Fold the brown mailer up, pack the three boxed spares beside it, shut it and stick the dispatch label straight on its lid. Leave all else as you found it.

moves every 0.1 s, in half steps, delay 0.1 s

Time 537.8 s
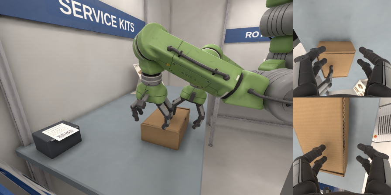C518 R539564378478597511587525457082t518450646i518548647m482548647r482448647e622530393 L503553359497595530409486538080t519549646i518452646m482453646r482549646e572520315

R510460589498498482500 L433478534506484548500t500496500i500512500m500513500r500487500
R510468596500496483500 L428480535509486550500t500495500i500512500m500512500r500488500
R508476598501496484500r500501500e480470518 L425482536511488551500t500493500i500512500m500512500r500488500e509524501
R508480598502496487500 L425484536510490553500t500490500i500511500m500510500r500488500e513530506
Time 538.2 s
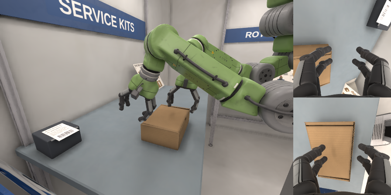C518 R540556397489599509590514459084t518450646i518549647m482549646r482450647e619522396 L486549366462587531416453527060t519543646i518467646m482467646r482535646e574527318

R508480598501492491500e481490521 L425488536507492553500t500488500i500505500m500504500r500495500e509522504
R510484599503492495500 L428496535507492553500t500488500i500504500m500503500r500495500
R509488601499498502500 L436510534504490551500t500499500m500502500
R509494601492504502500 L449522528500492546500t500494499i500514497m500514497r500485497
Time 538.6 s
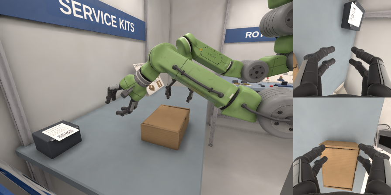C518 R542553418494599509593509463084t518450646i518549647m482549646r482450647e616519400 L469547373431566532437425520038t519529647i518475646m482474646r482527647e576532320

R507504597487512494500 L472516517499496530500t500497500i500501500m500501500r500498500
R505510585487514487500 Lm500498501
R504506551492510490500 Lt500498500i500499500m500500501r500499500
Li500497501m500497501r500503501
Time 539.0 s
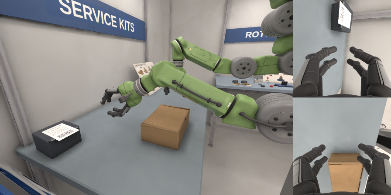C518 R543554438501600499589499455084t518450646i518549647m482549646r482450647e610515409 L463549377420553529450415519032t519526646i518478646m482477646r482522646e578536321

Lt500499500
Li500497501
Lr500502500
R500500500
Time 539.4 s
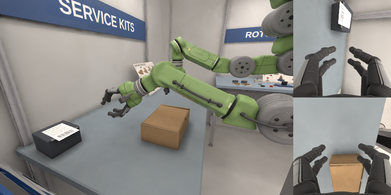C518 R543554438500600499589499455084t518450646i518549647m482549646r482450647e610515409 L463549376420553529451415519033t519525646i518476647m482476647r482524647e578536321

R498500499
R499500497
hold
hold
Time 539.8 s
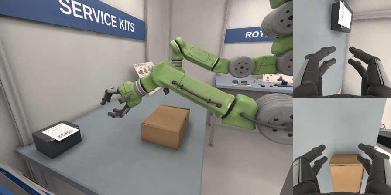C518 R543554438501600499589499455084t518450646i518549647m482549646r482450647e610515409 L463549377420553529450415519033t519525646i518476647m482476647r482525647e578536321

B500501500
B500507497
B501518493
B502531488
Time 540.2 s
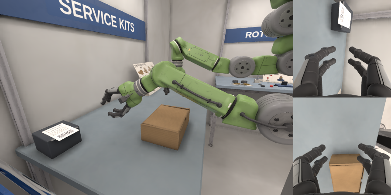C518 R543554437500600499589499454084t518450646i518549647m482549646r482450647e610515408 L463549376420553529451415519033t519525646i518476647m482476647r482525647e578536320

B503542485
B503551481
B504557479
B504561477
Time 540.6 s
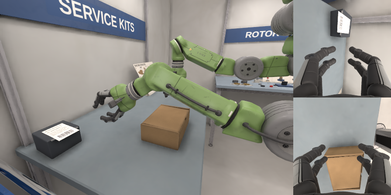C518 R541554423501600500587499450084t518450646i518549647m482549646r482450647e607515393 L458549366422553533451415521033t519525646i518476647m482476647r482525647e571536307

B504562477
B504560477
B504556478
B504549481
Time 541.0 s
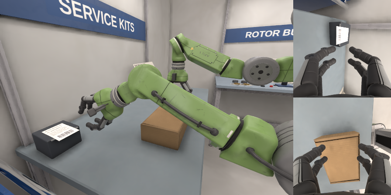C518 R537554405500600500583499444084t518450646i518549647m482549646r482450647e601515371 L450549354424553539453415525033t519525646i518476647m482476647r482525647e559536287

B503541485
B502530489
B501518493
hold
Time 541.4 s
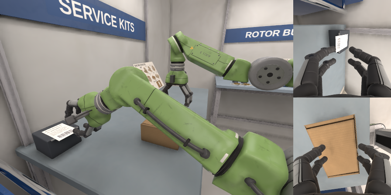C518 R533554394501600500581499441084t518450646i518549647m482549646r482450647e596515356 L445549347426553542454415526033t519525646i518476647m482476647r482525647e550536275

hold
hold
hold
hold
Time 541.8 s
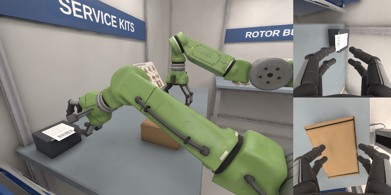C518 R534554395500600499580499441084t518450646i518549647m482549646r482450647e595515355 L446549348426553542454415527033t519525646i518476647m482476647r482525647e549536274

hold
hold
hold
hold
